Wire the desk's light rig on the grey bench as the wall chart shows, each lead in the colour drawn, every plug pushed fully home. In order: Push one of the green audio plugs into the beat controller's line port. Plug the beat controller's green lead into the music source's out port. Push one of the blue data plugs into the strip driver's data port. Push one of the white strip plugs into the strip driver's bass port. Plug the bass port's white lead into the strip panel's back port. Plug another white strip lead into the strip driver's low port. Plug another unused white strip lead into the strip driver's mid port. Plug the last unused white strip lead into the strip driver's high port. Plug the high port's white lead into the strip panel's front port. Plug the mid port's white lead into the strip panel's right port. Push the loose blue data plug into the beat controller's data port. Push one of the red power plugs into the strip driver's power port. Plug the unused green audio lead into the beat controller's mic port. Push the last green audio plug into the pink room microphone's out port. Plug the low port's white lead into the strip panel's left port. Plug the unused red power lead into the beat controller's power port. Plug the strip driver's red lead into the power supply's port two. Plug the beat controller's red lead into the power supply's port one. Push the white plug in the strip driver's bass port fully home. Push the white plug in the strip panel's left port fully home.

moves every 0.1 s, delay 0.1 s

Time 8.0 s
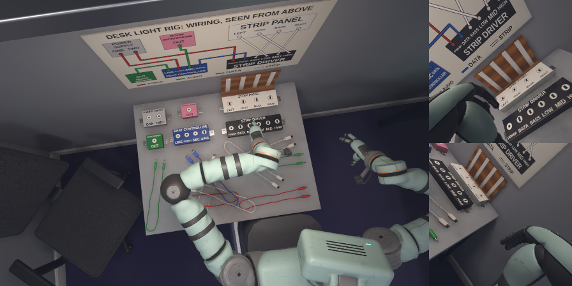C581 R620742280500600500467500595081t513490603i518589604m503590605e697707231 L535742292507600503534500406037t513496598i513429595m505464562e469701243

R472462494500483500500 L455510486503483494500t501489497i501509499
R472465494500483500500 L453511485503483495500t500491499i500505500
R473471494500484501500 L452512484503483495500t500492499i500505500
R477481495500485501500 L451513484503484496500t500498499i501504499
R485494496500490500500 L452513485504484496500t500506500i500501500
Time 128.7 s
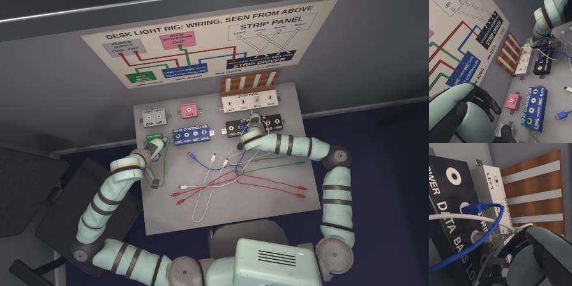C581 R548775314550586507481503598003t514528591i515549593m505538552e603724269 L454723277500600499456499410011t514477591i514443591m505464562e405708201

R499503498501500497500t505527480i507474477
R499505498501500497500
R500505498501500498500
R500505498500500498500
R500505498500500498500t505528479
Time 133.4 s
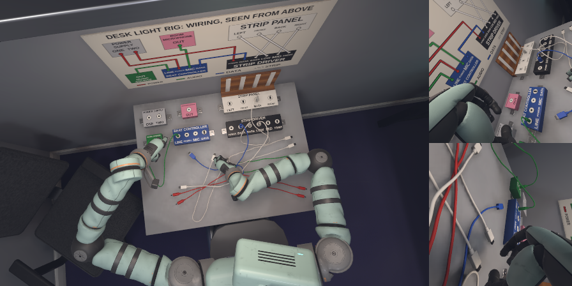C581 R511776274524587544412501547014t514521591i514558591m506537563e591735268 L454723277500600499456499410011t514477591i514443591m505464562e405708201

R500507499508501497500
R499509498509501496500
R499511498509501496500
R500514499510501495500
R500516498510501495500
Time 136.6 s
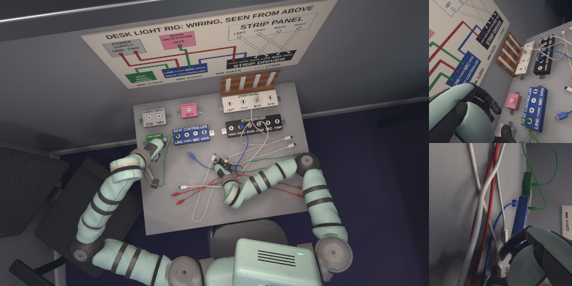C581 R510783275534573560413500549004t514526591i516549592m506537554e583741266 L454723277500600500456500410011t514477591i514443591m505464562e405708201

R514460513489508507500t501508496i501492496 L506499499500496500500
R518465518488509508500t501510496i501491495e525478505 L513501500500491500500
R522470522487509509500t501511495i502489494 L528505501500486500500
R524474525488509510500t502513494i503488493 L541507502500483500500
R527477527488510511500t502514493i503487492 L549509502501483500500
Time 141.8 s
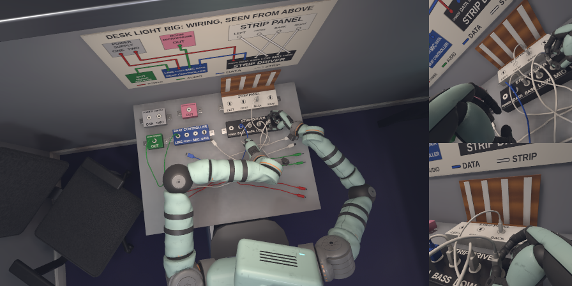C581 R555776316425565494490498600004t515526590i518548592m506538552e639758239 L534756282500600500548500412011t514477591i514443591m505464562e472699251

R499498499501500485500t502519490
R499498499502500482500t502517491i502484489
R499498498502500481500t501515493i502486492
R499498498502500481500t501514493i502487492
R499498499502500483500t501511495i501489494
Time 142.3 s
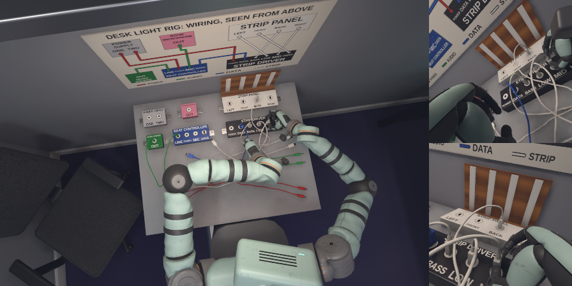C581 R555776316447584496490499599004t514527591i516548592m506538552e637753245 L534756282500600500548500412011t514477591i514443591m505464562e472699251

R500499499501500489500t502512494i502488492
Ri501488493
Rt501510496i501490494
Rt501512495i503488493
Rt501515492i503485490
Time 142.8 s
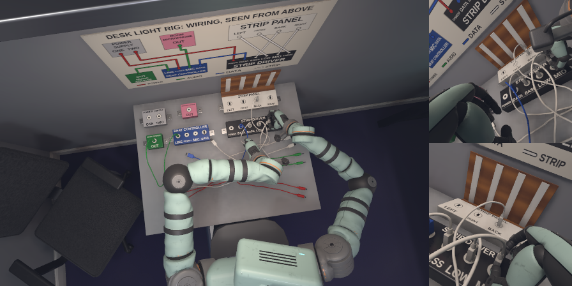C581 R556776316458591497490499599004t515527591i515549592m506538552e635749249 L534756282500600500548500412011t514477591i514443591m505464562e472699251

R499500498501500501500t502522486i505479483m500500501
R499502498502500501500t503526482i506476479
R499503498502500501500t504527481i507475478
R499504498502500501500
R499505498502500501500t503527481m500500499
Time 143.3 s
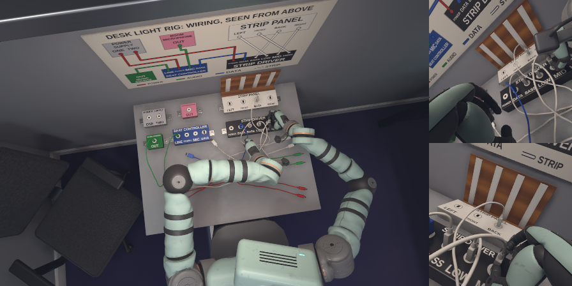C581 R556776316457590500490496599004t515527590i515549592m506538553e636750248 L534756281500600500548500412011t514477591i514443591m505464562e472699251

R499505498502500501500i506475477
R498506498 L499499500
R498506498
R498507499
R498507499
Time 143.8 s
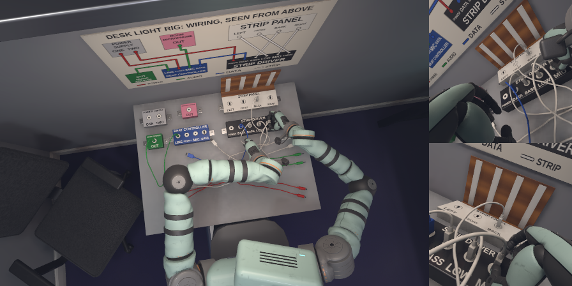C581 R556777316457590502490493599004t515527590i516549592m506538552e636751246 L534756282500600500548500412011t514477591i514443591m505464562e472699251

R498506498
R498505498
R498506498
R498507498
hold
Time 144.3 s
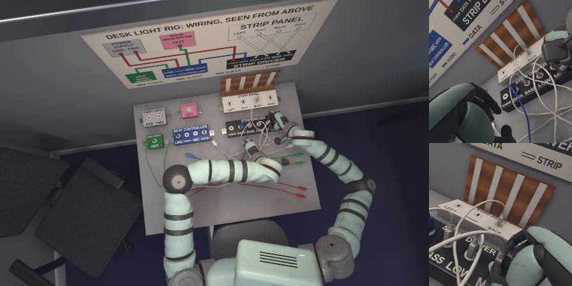C581 R556778316456590502490493599004t515528590i516549592m506538552e636752246 L534756282500600500548500412011t514477591i514443591m505464562e472699251

R498508498
R498509499
R498510499
hold
hold
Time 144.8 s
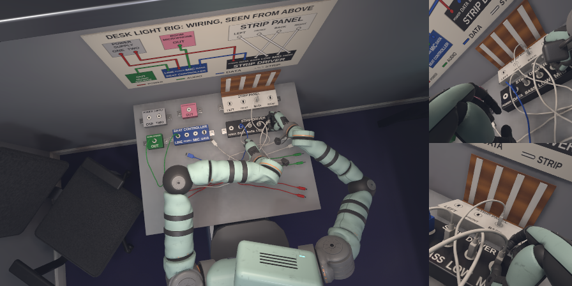C581 R556778316456590502490493599003t516528589i516550592m506538552e636752246 L534756281500600500548500412011t514477591i514443591m505464562e472699251

R499504499t502521487i504478485 L495497500500504500500
R499499499t500508497i501491496 L488494500499509500500
R499499499t500499500i500501500 L474489498499513500500e460510496
R500497499499500501500 L462485496500516500500
R503488499496500500500t500498500i500503500 L454483495500517500500
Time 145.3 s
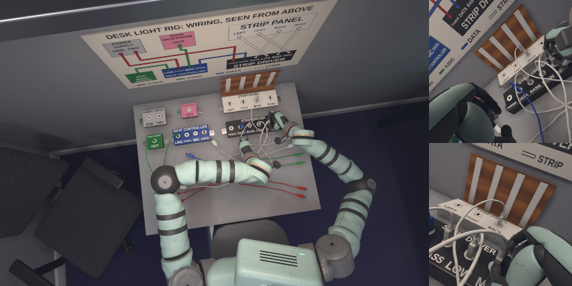C581 R556778316457590501490494599005t516527590i516550592m506538552e636752246 L526753281500600499534499406011t514477591i514443591m505464562e463701250

R508477498493500499500t500498500i500503500 L452483495500516500500
R516468494495499496500t499494500i499506500m500500502 L451483496500515500500
R521465489499497492500t499495500m500499505 L451483496500515500500e448514469
R521471485501496488500 L451484496499515500500e452514465
R518480483502495485500m500500505 L450485496499514500500e456511461
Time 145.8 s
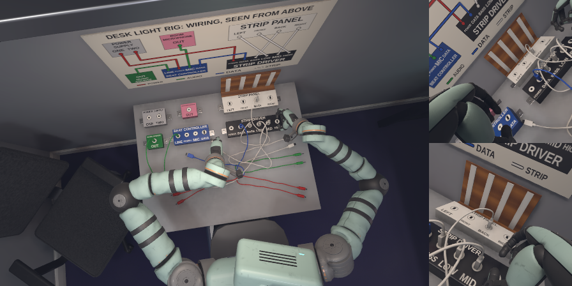C581 R564765313465593495488501599013t515521590i515557592m506537556e641741248 L500744280500600500504500400011t514477591i514443591m505464562e431706237

R516488483502494484500t499500501m500500505 L449486496500514501500
R515494483502494484500 L450488496500515501500
R513498482503494484500m500499503 L450490497500515500500
R512501482503494484500 L450492497500515500500
R512504483504495484500 L451498496500516501500
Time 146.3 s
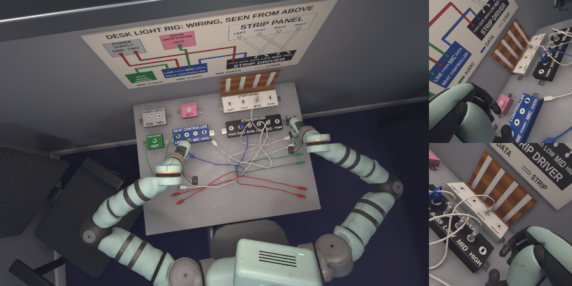C581 R574761303494600498477500597014t514521591i515558592m506537562e646730246 L472738278501600500476500403011t514477591i514443591m505464562e410710213

R511507483504495484500 L455504496500517501500
R510511483504494484500 L469510497500512501500
R510514484504494484500 L484513499500506500500
R509518486504495485500 L494509499499503500500
R507521487505495486500
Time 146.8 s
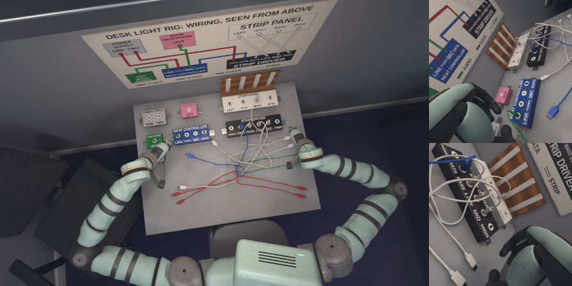C581 R580768295524597508468500595013t514521591i515558592m506536562e648729244 L454742277501600500456500410011t514477591i514443591m505464562e403710196

R505520490504497490500 L501499499500500501500
R502517494502498494500
R501509497
hold
R500499499
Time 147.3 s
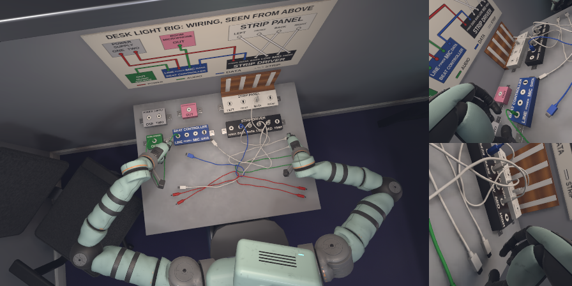C581 R583776292536592514463501593013t514521591i515558592m506536562e647734244 L454743277500600500456499410011t514477591i514443591m505464562e403710196

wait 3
R501499499 L501499499
hold
R501499499 L501498499
L501498499
hold
hold
R499503498502501496500
R498507497504501492500
R497509497504501491500
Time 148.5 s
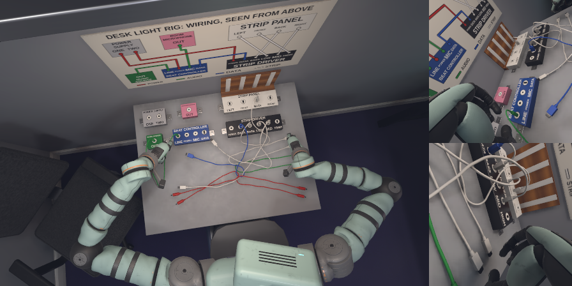C581 R583777292538591514464501593013t514521591i515558592m506536562e647735244 L455743277500600500456499410011t514477591i514443591m505464562e403710196

R498510497504502490500
R498514498504502489500
R498517498504501490500
R499513497503501494500
R500507497
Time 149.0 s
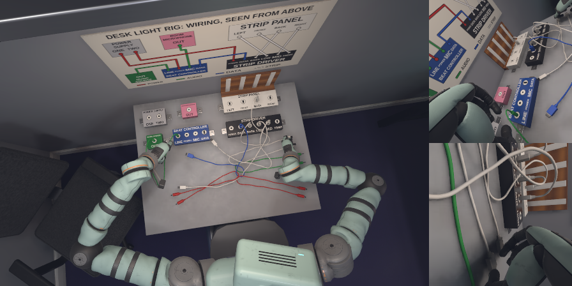C581 R582785291555581520466500594013t514521591i515558592m506536562e639743248 L455743277500600500456499410011t514477591i514443591m505464562e403710196

hold
L501499500
Ri500499500
Ri500499499
hold
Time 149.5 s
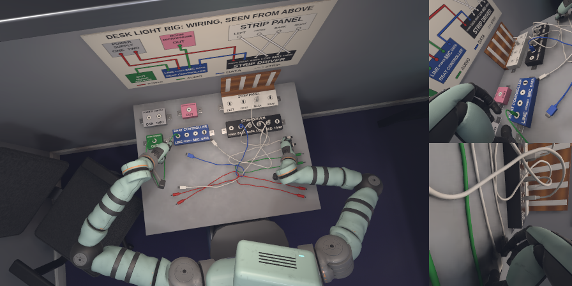C581 R582786291556580521467498594014t514521591i514558592m506536562e639745248 L455743277500600500456500410011t514477591i514443591m505464562e403711197

hold
Rt500500499
R501502498498499499500
R502500496i500500501
R502499494497499499500
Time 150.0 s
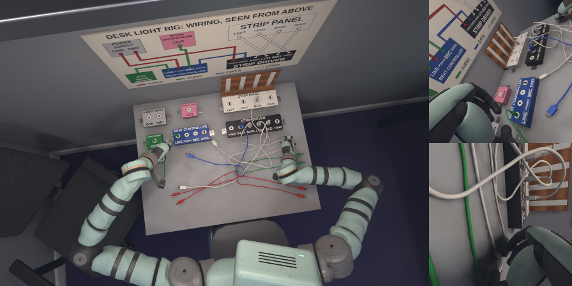C581 R582786291556580521467499594013t514521590i514558591m506536562e639745248 L455743277500600500456500410011t514477591i514443591m505464562e403711197

R502500495
R502502496
hold
Rt501500501
hold
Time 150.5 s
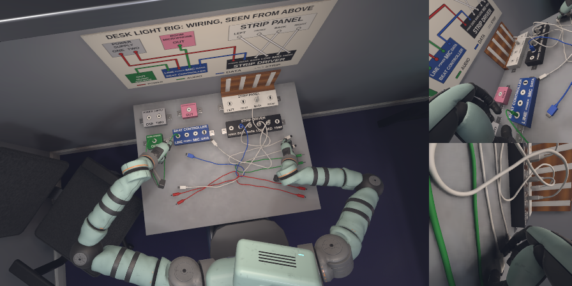C581 R582786289557580520466501594013t514521590i514558592m506536562e639745247 L455743277500600500456499410011t514477591i514443591m505464562e403711196

hold
hold
hold
hold
Rt501505500i501495500
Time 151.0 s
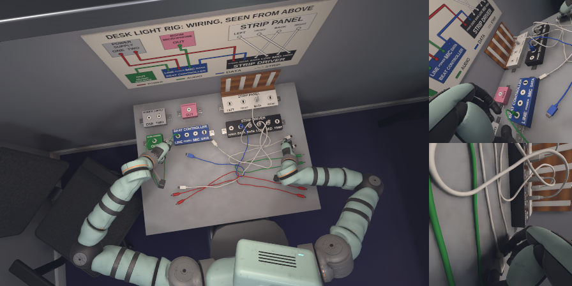C581 R582786289557580519466501594013t514521591i514558592m506536562e639745247 L455743277500600500456499410011t514477591i514443591m505464562e403711196

Rt500505500
hold
Ri500495500
Ri500495500
Rt500502500i500495500
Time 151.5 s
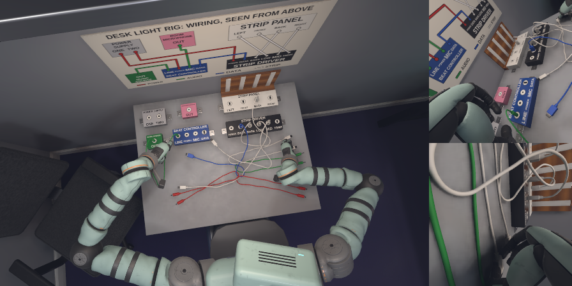C581 R582786289557580519466501594006t514526591i515552591m506536562e639745247 L455743277500600500456499410011t514477591i514443591m505464562e403711197

Rt500501500i500499500
Rt501502498i501497498
Rt501505497i501494497m500500498
Rt502508495i502491495m500500497
Rt501508496
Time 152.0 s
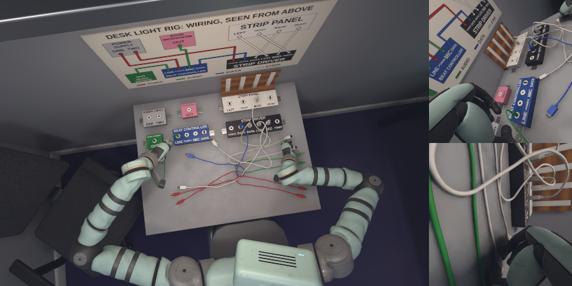C581 R582786289557580519466501594004t514526590i515549591m506536561e639745247 L455743277500600500456499410011t514477591i514443591m505464562e403711197

Rt501509496i501491496m500500497
Ri501491496m500500497
Rt501508497i501492497
Rt501509496i502491496m500500497
hold
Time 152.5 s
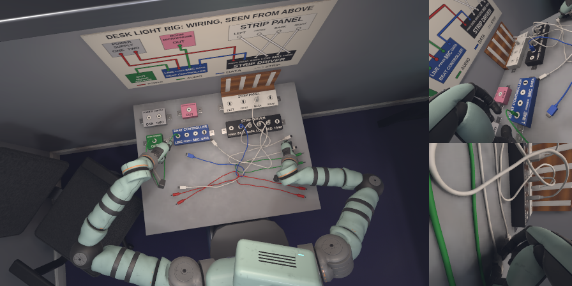C581 R582786289557580519466501594004t514527590i515549591m506536557e639745247 L455743277500600500456499410011t514477591i514443591m505464562e403711196

Rm500500497
hold
hold
R500493499501500500500m500501499 L505498499500496500500
R500484500501500502500t502513494i502488493 L512498500501492500500
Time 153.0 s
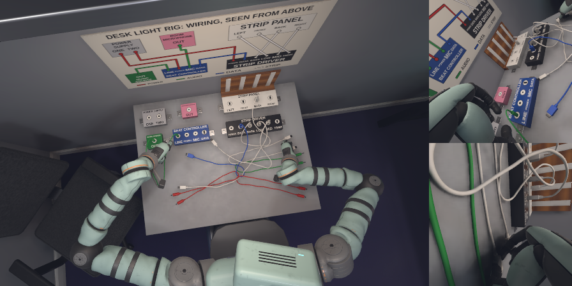C581 R582786289557580519466501594003t514527590i516549591m506536553e639745247 L455743277500600500456499410011t514477591i514443591m505464562e403711197

R500473503499501507500t502512495i501489494 L526498501501488500500
R498466507496502513500t501508497i501493496 L540497501500485500500
R495467512494502516500t501506497i501494497 L547498502500484500500
R493471517494502517500 L549498503500485500500
R491475521495502518500 L550498502500486499500
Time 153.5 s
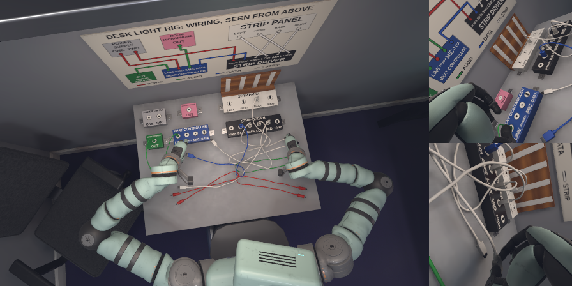C581 R580772293540591513468500595004t515527590i515549591m506537553e642737248 L473743278500600500481500402011t514477591i514443591m505464562e408711210

R490478523495502518500t501508497i502493496 L550499502501486499500
R489481523495502518500t501509496i502491495 L549500502501487500500
R489484524495502518500t501510495i502490494 L549500502500487500500
R489486524496502518500t501512494i501489493 L549501502500487499500
R489488524496503518500t502513493i502488492 L549502501500487499500
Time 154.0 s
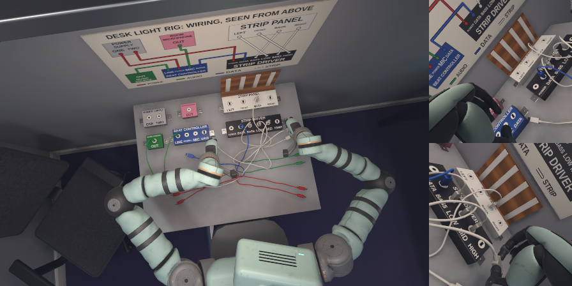C581 R573762306508600502472501596004t515527590i516549591m506537553e642733249 L501743280500600500506500400011t514477591i514443591m505464562e427707234

R489490524496503518500t501514493i500487492 L548503501501487500500e553488528
R489492523496502518500t502514493 L548504502501487500500e554489523
R489494520497502518500 L548506502500487499500e557491518
R490496518497503518500 L547508501500487499500e556493513
R492499516496503518500 L545513501501486499500e557498509
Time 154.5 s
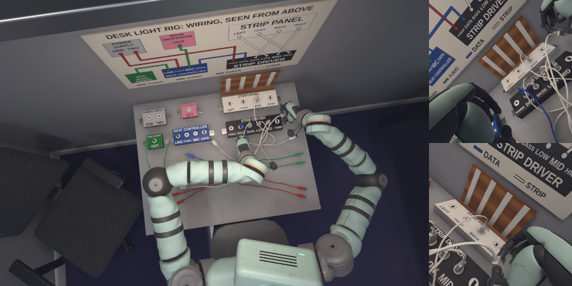C581 R566758319474596494477500597004t513527590i516549592m506537553e637737252 L528747282499600499531500405011t514477591i514443591m505464562e458698249

R493501513496502518500 L541517501501486499500e554504505
R496502509497502518500 L528518501500490499500e537508502
R497504504498503518500 L513516499500495499500e519512502
R499508498497503517500 L504510498
R502510494497502517500t503510496i501490494
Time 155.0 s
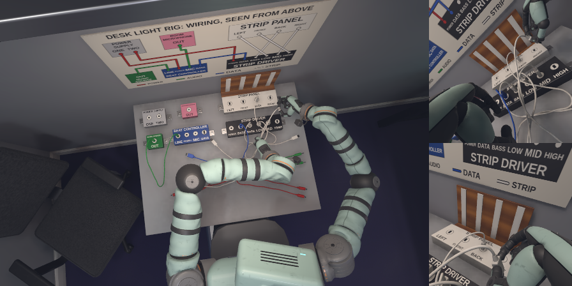C581 R563759324443581489481500598003t513527590i516549592m506537553e635745250 L544756283499600499548500412011t514477591i514443591m505464562e482699251

R505513490497503518500t503508497i501492495 L499499499
R507517487497503518500t503507497i501493496
R505517488498502513500t502506497i501494496
R503515492499501507500 L499498499
R500508496i501494497
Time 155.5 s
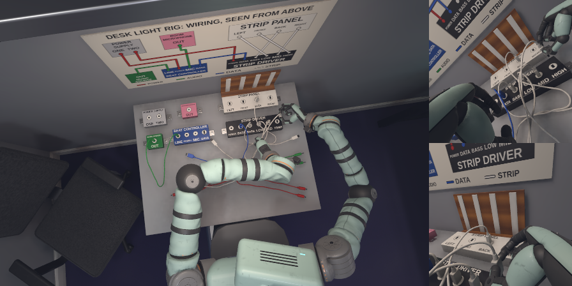C581 R565767319422561488485500599004t516526591i515549591m506537553e639758239 L544757283500600500547500412011t514477591i514443591m505464562e482700251

hold
hold
hold
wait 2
R499498498
R498498498 L498498499
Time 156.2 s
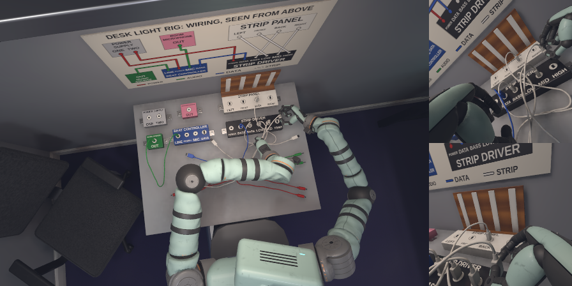C581 R566769319421560488485500599004t516526590i515549591m506537553e639760238 L544757283500600500547500412011t514477591i514443591m505464562e482700251

hold
hold
Rt499506498
hold
R499500498502500502500
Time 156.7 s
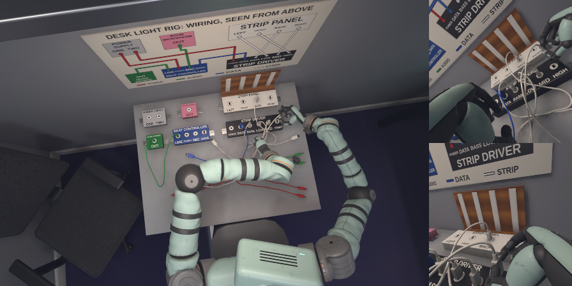C581 R565769319421560488485500599004t515526591i515549591m506537553e639760238 L543756283500600500547500412011t514477591i514443591m505464562e481700251

R500504496504499506500
R500506495505499507500
R499507495504499507500
R499506496503499506500
R499505498
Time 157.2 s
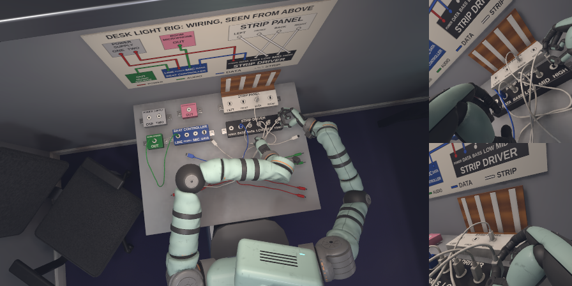C581 R565772317415552490484492598004t514526591i515549592m506537553e637766234 L543756283500600500547500412011t514477591i514443591m505464562e481700251

R499504499
R499504499
R499503498
Rt501508497i501493496
Rt501509496i502491495 L499499499
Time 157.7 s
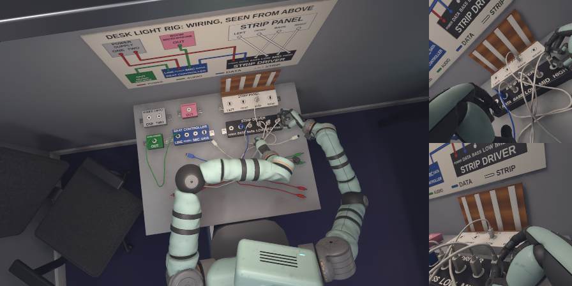C581 R565774317415551491484491598004t515526591i515549591m506537553e636768232 L543756283500600500547500412011t514477591i514443591m505464562e481700251

Rt501511495i502490494
Rt501512495i503489493
Rt501513494i503488492
R499499499501500496500t501517491i503485489
R499499499502500489500i504484489
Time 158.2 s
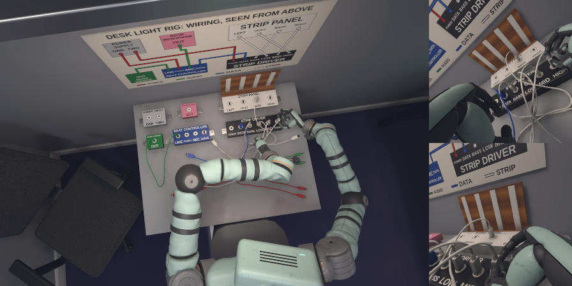C581 R565775317415552491484491598004t516526590i515549591m506537553e636768232 L543756283500600500547500412011t514477591i514443591m505464562e481700251

R498498499502500485500t501519490i504483488
R498498499502500484500
R499498499503500483500t500517492i503484490
R499498500503500483500t500518491i503484489
R499498500503500484500t500518490i504483488
